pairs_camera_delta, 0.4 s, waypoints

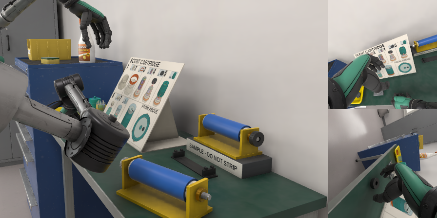R -264 81 1084, 36 78 51, -68 -15 72, 64, tips 15 4 125, 24 83 125, 6 83 125, -9 40 66, -21 39 60. L -205 -201 1052, 12 99 8, -72 14 -67, 45, tips 15 -17 124, 21 -77 126, 4 -77 125, -12 -77 122, -27 -79 109. Base. Camera 342, 0 -98 -20

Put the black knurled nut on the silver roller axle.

R: position x=-2 y=+14 z=+2 grip=-13 thumb thumb_x=+0 thumb_y=+12 thumb_z=+0 index index_x=+0 index_y=-9 index_z=+0 middle middle_x=+0 middle_y=-8 middle_z=-1 ring ring_x=+0 ring_y=+0 ring_z=-1 little little_x=+0 little_y=+0 little_z=+0 | L: position x=+0 y=+0 z=+0 grip=+1 thumb thumb_x=+0 thumb_y=+0 thumb_z=+0 index index_x=+0 index_y=+0 index_z=+0 middle middle_x=+0 middle_y=+0 middle_z=+0 ring ring_x=+0 ring_y=+0 ring_z=+0 little little_x=+0 little_y=+0 little_z=+0 | base forward=+0 left=+0 turn_left=+0.0
